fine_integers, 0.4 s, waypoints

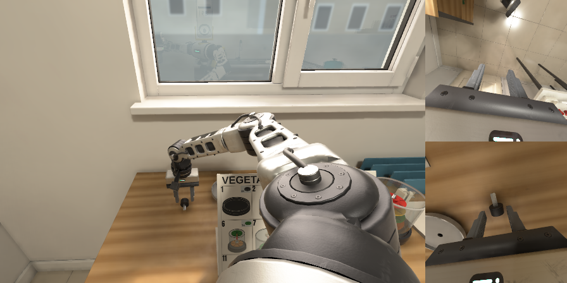R 429 -510 829, 0 0 -100, 83 56 -1, 45. L 351 251 1138, 0 0 -100, -50 87 0, 49. Base. Head -62 29. Camera 83 -80 1376, 41 -77 -49, -88 -47 0
42924,-51037,82933,-14659,-27751,64,4498,35079,25060,113798,-8152,30321,-2,4894,0,0,0,-10831,5096

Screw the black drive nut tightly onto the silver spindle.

43052,-51018,80829,-14634,-27776,63,4498,35087,25080,113780,-8153,30322,0,4894,-11,-7,-1,-10826,5098
